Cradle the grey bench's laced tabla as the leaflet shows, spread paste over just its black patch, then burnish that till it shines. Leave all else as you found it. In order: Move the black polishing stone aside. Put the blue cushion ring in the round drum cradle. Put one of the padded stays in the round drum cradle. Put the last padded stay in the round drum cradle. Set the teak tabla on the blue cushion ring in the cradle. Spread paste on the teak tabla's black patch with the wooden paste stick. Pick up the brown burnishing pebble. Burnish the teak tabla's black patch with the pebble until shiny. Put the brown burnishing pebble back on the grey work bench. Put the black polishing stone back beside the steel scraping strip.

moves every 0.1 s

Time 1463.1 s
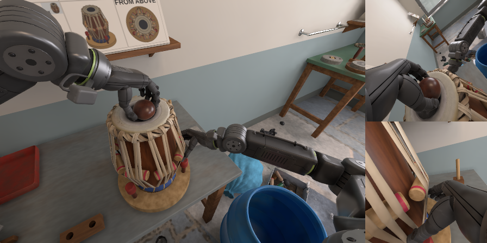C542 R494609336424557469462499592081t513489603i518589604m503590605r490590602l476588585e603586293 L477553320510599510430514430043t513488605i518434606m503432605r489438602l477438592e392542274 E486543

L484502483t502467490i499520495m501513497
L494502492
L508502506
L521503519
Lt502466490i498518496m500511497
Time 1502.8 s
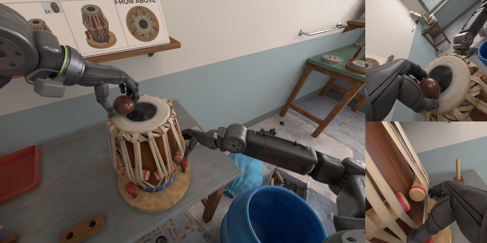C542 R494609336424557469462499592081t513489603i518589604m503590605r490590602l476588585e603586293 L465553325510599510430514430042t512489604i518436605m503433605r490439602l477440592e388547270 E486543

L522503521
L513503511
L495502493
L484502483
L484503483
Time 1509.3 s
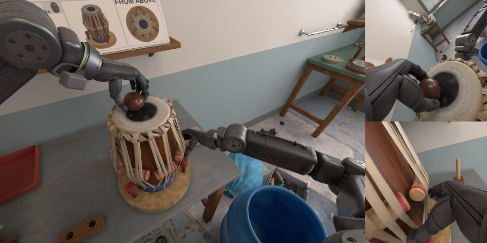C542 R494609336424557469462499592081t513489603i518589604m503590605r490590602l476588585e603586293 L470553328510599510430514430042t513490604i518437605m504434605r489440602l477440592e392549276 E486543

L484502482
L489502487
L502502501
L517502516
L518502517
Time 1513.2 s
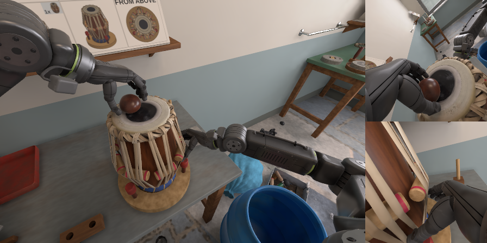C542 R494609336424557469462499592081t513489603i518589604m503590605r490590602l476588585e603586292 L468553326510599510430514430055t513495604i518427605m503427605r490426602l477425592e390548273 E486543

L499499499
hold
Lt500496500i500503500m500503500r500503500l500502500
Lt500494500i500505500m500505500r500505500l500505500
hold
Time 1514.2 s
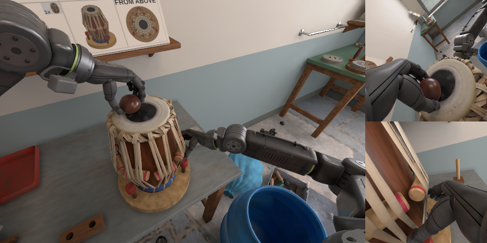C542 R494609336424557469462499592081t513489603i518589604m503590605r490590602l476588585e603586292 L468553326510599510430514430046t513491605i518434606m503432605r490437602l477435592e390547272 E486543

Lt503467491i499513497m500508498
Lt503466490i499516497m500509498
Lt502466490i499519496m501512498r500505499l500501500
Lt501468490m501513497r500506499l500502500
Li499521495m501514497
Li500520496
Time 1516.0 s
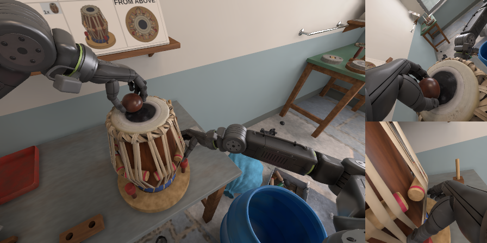C542 R494609336424557469462499592081t513489603i518589604m503590605r490590602l476588585e602586292 L468553326509599510430514430042t512488604i519435605m504432606r490438602l477438592e390547273 E486543

L488502487
L505502505
L516503516
L516503515
L504503503
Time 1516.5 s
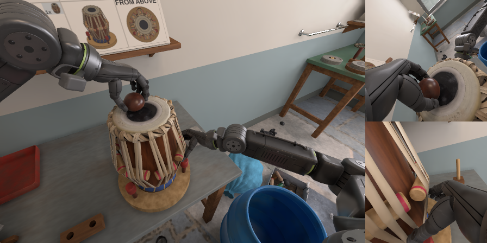C542 R494609336424557469462499592081t513489603i518589604m503590605r490590602l476588585e603586293 L470553328509599510430513430042t512489604i519435605m504433606r490438602l477438592e392548275 E486543

L488503487
L483503482
L489502488
L503502503
L518502517
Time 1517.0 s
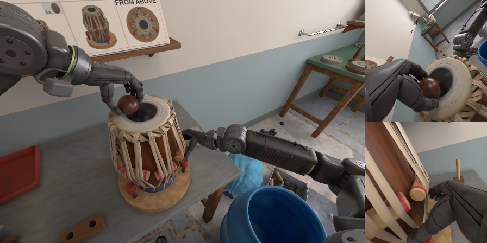C542 R494609336424557469462499592081t513489603i518589604m503590605r490590602l476588585e603586293 L468553326509599510430514430042t512488604i519435605m504432606r490438602l477438592e389548272 E486543

L518503517
L505503504
L488503488
L477502476t503466490i498517496m500512497
L482502482
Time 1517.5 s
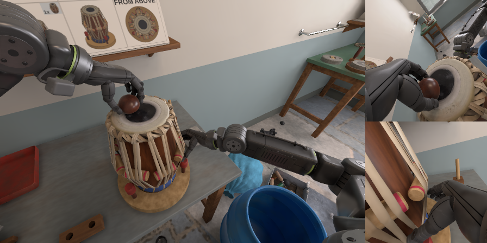C542 R494609336424557469462499592081t513489603i518589604m503590605r490590602l476588585e602586292 L466553324509599511430514430042t512488604i518435605m504432606r490438602l477438592e389548272 E486543

L500503499
L515503515
L521503520
L512503511
L494503493
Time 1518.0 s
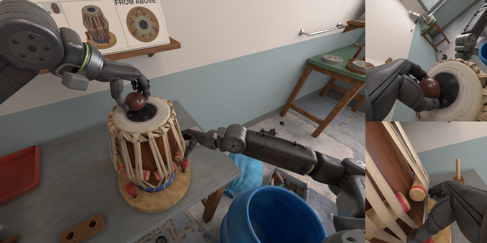C542 R494609336424557469462499592081t513489603i518590604m503590605r490590602l476588585e603586293 L471553329509599510430513430042t513489605i518435605m503433605r490438602l477438592e392548276 E486543

L484503483
L484503483
L496502495
L511502511
L517503516
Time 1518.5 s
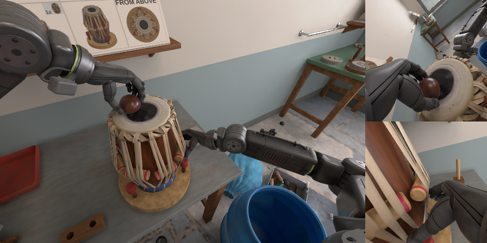C542 R494609336424557469462499593081t513489603i518590604m503590605r490590602l476588585e603586293 L469553327509599510430514430042t513488605i518435605m503433605r489438602l477438592e390549273 E486543

L511503510
L496503495
L482503481
L482503481
L494503493
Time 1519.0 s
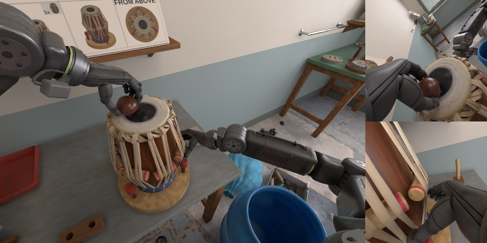C542 R494609336424557469462499592081t513489603i518589604m503590605r490590602l476588585e602586292 L467553324509599510430514430042t513488604i518434605m503432605r489438602l477438592e388549271 E486543

L506503504
L508503507
Lt500466489
hold
hold
hold
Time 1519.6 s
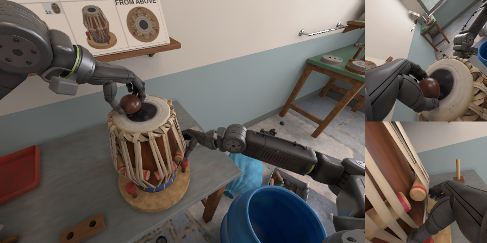C542 R494609336424557469462499592081t513489603i518589604m503590605r490590602l476588585e603586293 L468553326509599510430514430042t513488604i518435605m503433605r489438602l477438592e390549274 E486543

L507503506
L517503517500500499500
hold
L502503502
L486503486
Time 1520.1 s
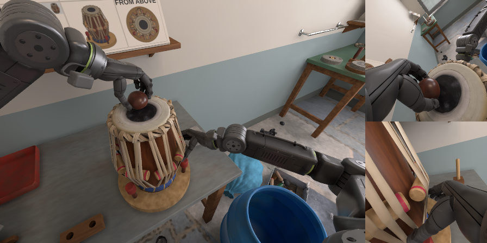C542 R494609336424557469462499592081t513489603i518589604m503590605r490590602l476588585e603586293 L472553329510599510430514430042t512488604i518435605m503433605r489438602l477438592e393549277 E486543

L477503477
L484503483
L502503501
L516503515
L519503518
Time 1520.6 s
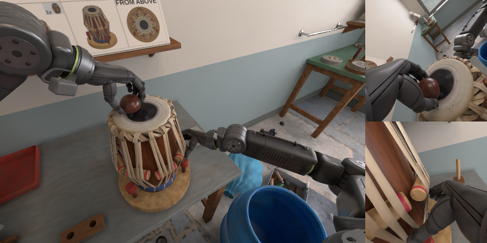C542 R494609336424557469462499593081t513489603i518590604m503590605r490590602l476588585e603586293 L468553326510599511430515430042t512488604i518435605m503432605r489437602l477438592e391550275 E486543

L509503508
L492503491
L484503483
L486503485
L498503498
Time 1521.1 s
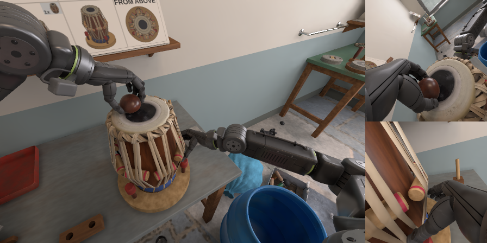C542 R494609336424557469462499592081t513489603i518589604m503590605r490590602l476588585e603586292 L468553325510599511430515430042t512488604i518434605m503432605r489437602l477438592e390550273 E486543

L514503513
L517503516
L509503507
L493503492
L479503479
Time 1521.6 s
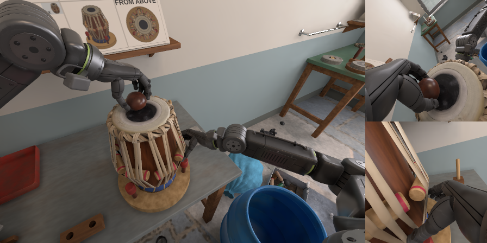C542 R494609336424557469462499592081t513489603i518589604m503590605r490590602l476588585e603586292 L471553328510599510430514430042t512488604i518435605m503432605r489437602l477438592e392550276 E486543

hold
L497503496t503467490
L513503512
L523503522
L516503515
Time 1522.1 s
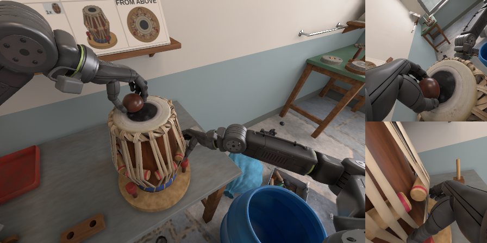C542 R494609336424557469462499593081t513489603i518590604m503590605r490590602l476588585e603586293 L471553328510599510430514430042t513488604i518435605m503433605r489438602l477438592e393550276 E486543

L498503497
L484503483
L481503480
L491503490
L507503507
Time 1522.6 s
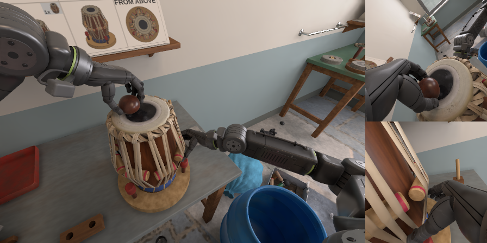C542 R494609336424557469462499592081t513489603i518589604m503590605r490590602l476588585e603586293 L468553325510599511430515430042t513488604i518435605m503432605r489438602l477438592e390551273 E486543

L516503515
hold
L501503500
L486503485
L483503482
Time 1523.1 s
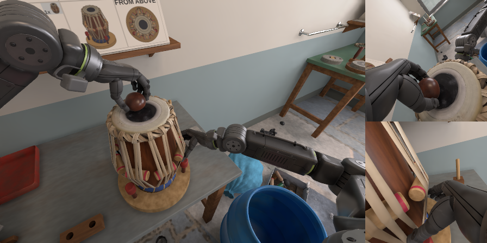C542 R494609336424557469462499592081t513489603i518589604m503590605r490590602l476588585e602586292 L470553327510599510430515430042t513488604i518435605m503432605r489438602l477438592e392550275 E486543

L491503491
L506503506
L520503519
L518503517
L503504502t500466490
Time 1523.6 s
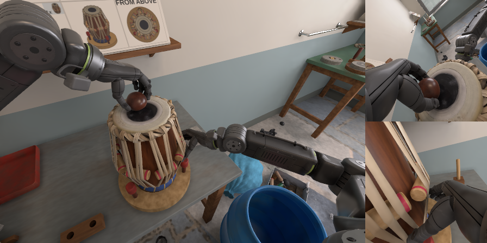C542 R494609336424557469462499593081t513489603i518590604m503590605r490590602l476588585e603586293 L472553329510599510430514430042t513488604i518435605m503433605r489438602l477438592e394550278 E486543

L487504486
L477503477
L484503484
L501503501
L515503514
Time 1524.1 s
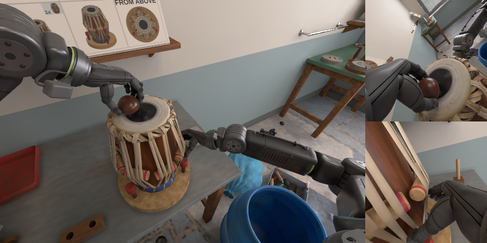C542 R494609336424557469462499592081t513489603i518590604m503590605r490590602l476588585e603586293 L468554325510599511430515430042t512488604i518435605m503432605r489437602l477438592e390551274 E486543

L519503518
L509503508
L492503491
L484503483
L486503485
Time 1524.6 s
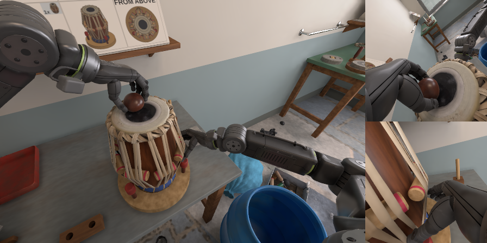C542 R494609336424557469462499592081t513489603i518589604m503590605r490590602l476588585e602586292 L469553326510599510430515430042t511488604i518435605m503432605r489437602l477438592e391551274 E486543

L498503498t503467490r502506499
L513503513
L517503516
L509503508
L494503492
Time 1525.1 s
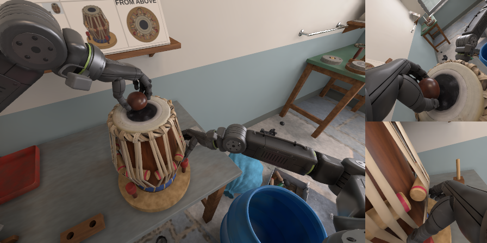C542 R494609336424557469462499592081t513489603i518590604m503590605r490590602l476588585e603586293 L472553329510599510430514430042t512488604i518435605m503433605r490437602l477438592e394551278 E486543

L480503479
L482503481
L496503496
L512503512
L522503521
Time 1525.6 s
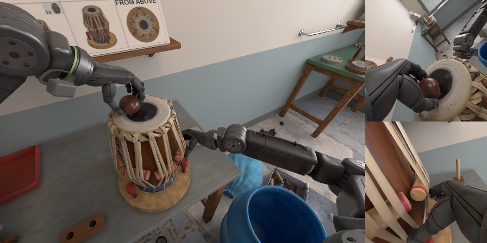C542 R494609336424557469462499593081t513489603i518590604m503590605r490590602l476588585e603586293 L469554326510599510430515430042t512488604i518435605m503432605r490437602l477438592e392552275 E486543

L516503515
L498503497
L484503484
L481503480
L491503490
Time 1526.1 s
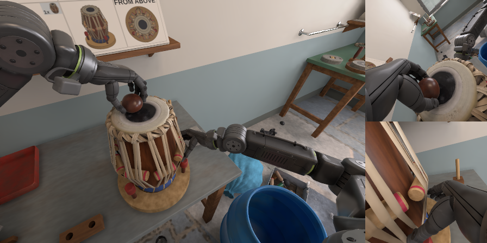C542 R494609336424557469462499592081t513489603i518589604m503590605r490590602l476588585e603586292 L469553326510599511430515430042t512488604i518435605m503432605r490437602l477438592e391552274 E486543

L508503507
L516503515
L513503512
L506503505
L501503500
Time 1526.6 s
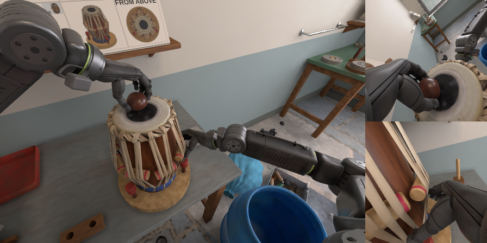C542 R494609336424557469462499592081t513489603i518590604m503590605r490590602l476588585e603586293 L472554329510599510430514430042t512488604i518435605m503433605r490437602l477438592e394551278 E486543

hold
hold
L499503498
L490503489
L482503481
L486503485
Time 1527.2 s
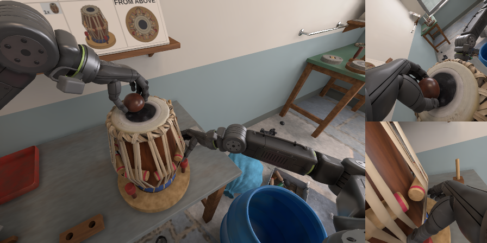C542 R494609336424557469462499592081t513489603i518589604m503590605r490590602l476588585e602586292 L469553326510599511430515430042t512488604i518435605m503432605r490437602l477438592e391552275 E486543

L498503497
L514503513
L522503521
L512503511
L495504493
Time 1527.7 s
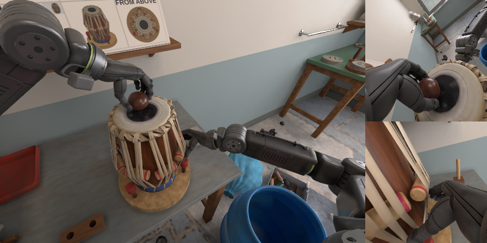C542 R494609336424557469462499593081t513489603i518590604m503590605r490590602l476588585e603586293 L473554329510599510430514430042t512488604i518435605m503433605r490438602l477438592e395552278 E486543

L481503480
L478503477
L492503492
L509503509
L518503518t503467490m500512497r500505499
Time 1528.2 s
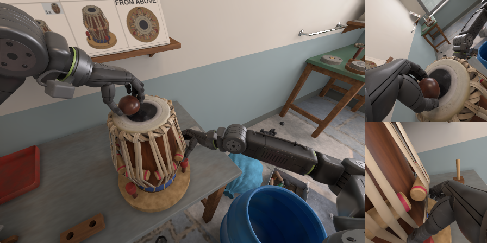C542 R494609336424557469462499593081t513489603i518590604m503590605r490590602l476588585e603586293 L469554325510599510430515430042t512488604i518435605m503432605r490437602l477438592e392553275 E486543

L516503515499500501500
L500503499
L486503485
L484503483
L491503490
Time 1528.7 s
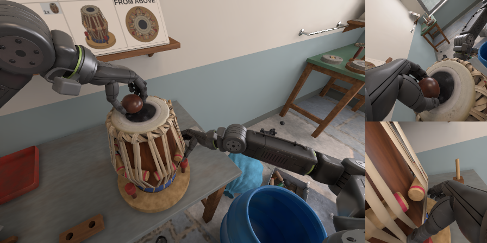C542 R494609336424557469462499592081t513489603i518589604m503590605r490590602l476588585e603586292 L469554325510599510430514430042t514488604i517434605m503432605r489438602l477438592e391552275 E486543

L507503506
L517503517
L513503513
L501504500t500467490
L485503484
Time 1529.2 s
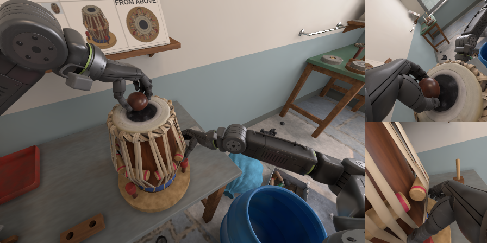C542 R494609336424557469462499592081t513489603i518590604m503590605r490590602l476588585e603586293 L472554329510599509430514430042t514488604i517435605m503433605r489438602l477438592e394552278 E486543

L478503477
L488503488
L505503505
L519503518
L522503521
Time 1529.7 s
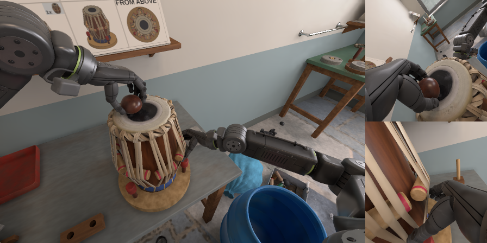C542 R494609336424557469462499593081t513489603i518590604m503590605r490590602l476588585e603586293 L470554327510599510430514430042t513488604i517435605m503432605r489438602l477438592e393553277 E486543

L507503506
L490503489
L481503481
L484503483
L499503499t500467490i500519496
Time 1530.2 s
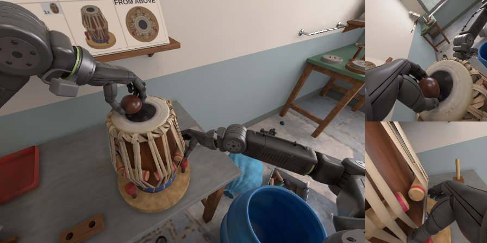C542 R494609336424557469462499592081t513489603i518589604m503590605r490590602l476588585e603586293 L468554325510599510430514430042t513488604i517434605m503432605r489437602l477438592e391553275 E486543

L514503513
L516503515
L509503507
L493503492
L482503481i499517496r501505499
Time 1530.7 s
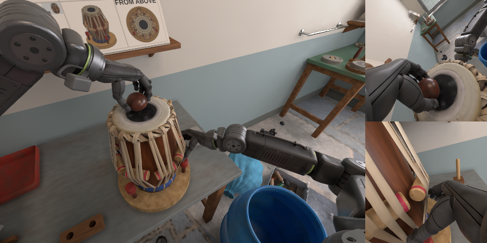C542 R494609336424557469462499592081t513489603i518589604m503590605r490590602l476588585e603586293 L471554327510599510430514430042t511488604i519435605m503432605r489437602l477438592e394553277 E486543

L486503486
L498503498
L514503513
L521503521
L511503511
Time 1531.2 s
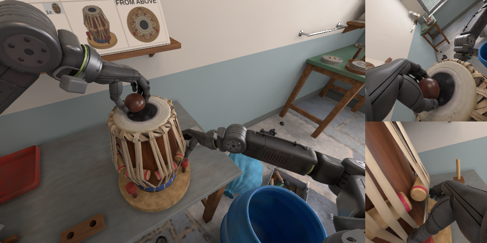C542 R494609336424557469462499593081t513489603i518590604m503590605r490590602l476588585e603586293 L472554328510599510430514430042t511488604i519436605m503432605r490437602l477438592e395553279 E486543

L494503494
L481503480
L478503477t503467491
L493503492
L510503509
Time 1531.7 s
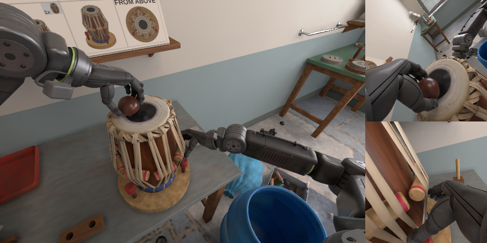C542 R494609336424557469462499592081t513489603i518589604m503590605r490590602l476588585e603586293 L468554324510599510430514430042t511488604i519435605m503432605r489437602l477438592e391554274 E486543

L519503518
L516503515t504466490i498516497
L500503499
L486503485
L484503483
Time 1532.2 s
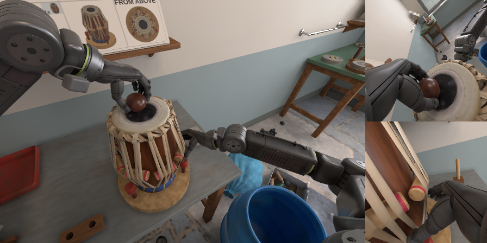C542 R494609336424557469462499592081t513489603i518589604m503590605r490590602l476588585e602586292 L470554327510599510430514430042t513488604i518434605m503432605r489437602l477438592e393553277 E486543

L491503490t502467490i499519496
L506503506
L518503517
L514503513
L502503500
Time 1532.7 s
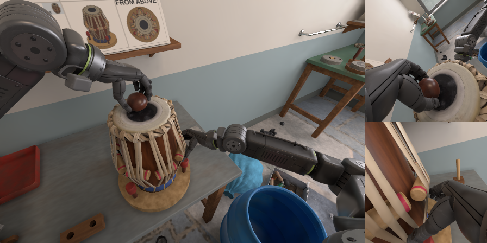C542 R494609336424557469462499593081t513489603i518590604m503590605r490590602l476588585e603586293 L472554329510599509430514430042t513488604i517435605m503432605r489438602l477438592e396553279 E486543

L485503484
L477503477
L487503487
L505503504t500467490m501512498
L519503518
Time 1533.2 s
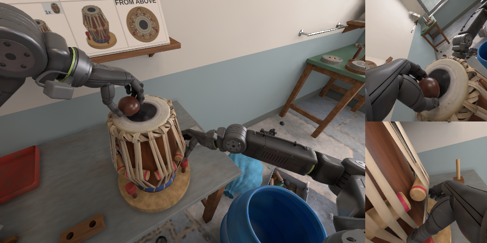C542 R494609336424557469462499592081t513489603i518590604m503590605r490590602l476588585e603586293 L468554325510599510430514430042t513488604i517435605m503432605r489438602l477438592e392554276 E486543

L522503521
L509503508
L493503492
L487503487
hold
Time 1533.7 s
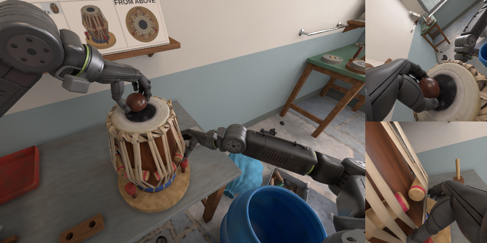C542 R494609336424557469462499592081t513489603i518589604m503590605r490590602l476588585e603586292 L471554327510599510430514430042t512488604i517435605m503432605r489437602l477438592e394554277 E486543

L495504495
hold
hold
L497499497
Re499501501 L496496494e495492496
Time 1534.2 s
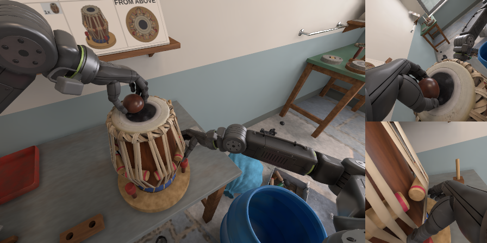C542 R494609336424557469462499592081t513489603i518589604m503590605r490590602l476588585e603586292 L470553326510599510430514430042t512488604i517435605m503432605r489437602l477438592e393554277 E486543

L492496489e488488488
L490498485e486485484
L492501487e487489485
L495504492e491493489
L498504497
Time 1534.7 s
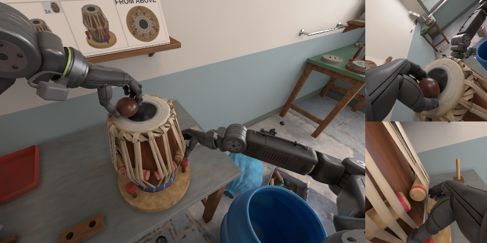C542 R494609336424557469462499592081t513489603i518589604m503590605r490590602l476588585e603586293 L467553322510599510430514430042t512488604i517435605m503432605r489437602l477438592e389549271 E486543

L499503498499500500500
hold
hold
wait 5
L504503504
L513503512
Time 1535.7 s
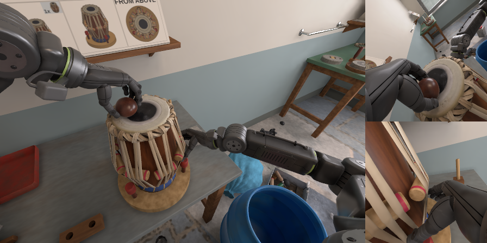C542 R494609336424557469462499592081t513489603i518589604m503590605r490590602l476588585e603586293 L467553322510599509430514430042t512488604i517435605m503432605r489437602l477438592e388548271 E486543

L511503510
L499503497
L486503485
L481503480
L489503488
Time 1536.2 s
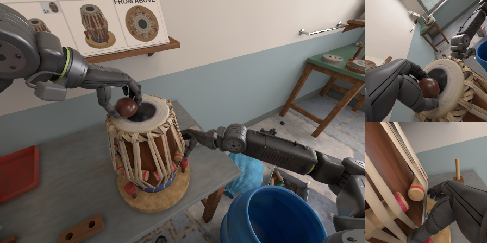C542 R494609336424557469462499592081t513489603i518589604m503590605r490590602l476588585e602586292 L467553322510599510430514430042t512488604i517435605m503432605r489437602l477438592e387549269 E486543

L505503505
L515503514
L515503514
L504503503
L488503488
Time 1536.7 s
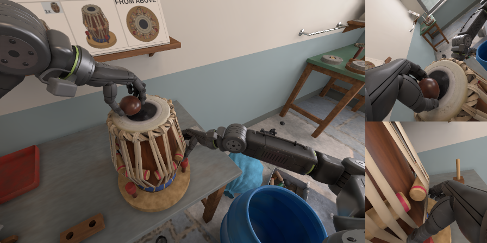C542 R494609336424557469462499592081t513489603i518590604m503590605r490590602l476588585e603586293 L469553324510599509430513430042t512488604i517435605m503432605r489437602l477438592e390548273 E486543

L484503484
L490503490500500500500
L504503503
L517503516
L517503515
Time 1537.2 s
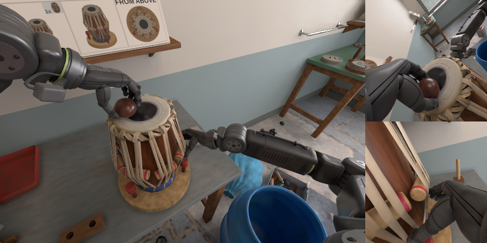C542 R494609336424557469462499593081t513489603i518590604m503590605r490590602l476588585e603586293 L468553322510599510430514430042t512488604i517435605m503432605r489437602l477438592e389549272 E486543

L505503504
L489503489
L479503478
L483503483
L500503499
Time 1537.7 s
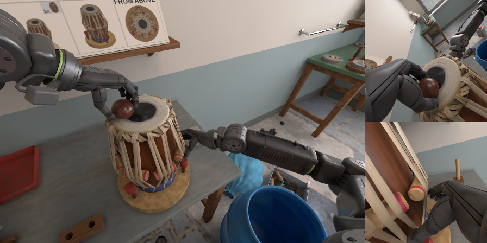C542 R494609336424557469462499592081t513489603i518589604m503590605r490590602l476588585e603586293 L465553319510599510430514430042t512488604i517435605m503432605r489437602l477438592e386549268 E486543

L514503514
L520503519
L511503510
L494503493
L485503484
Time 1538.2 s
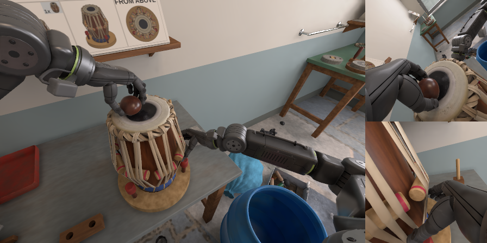C542 R494609336424557469462499592081t513489603i518589604m503590605r490590602l476588585e603586293 L469553323510599509430514430042t512488604i517435605m503432605r489437602l477438592e389549273 E486543

L485503485
L496503496
L511503511
L516503515
L510503509
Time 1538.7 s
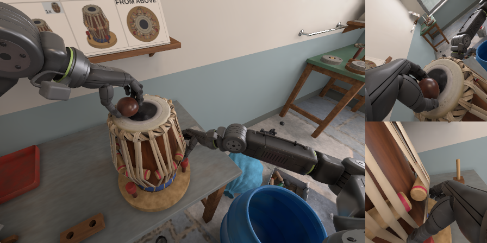C542 R494609336424557469462499593081t513489603i518590604m503590605r490590602l476588585e603586293 L469553323510599510430514430042t512488604i517435605m503432605r489437602l477438592e390549273 E486543

L496503495
L483503482
L483503483
L495503494
L510503510
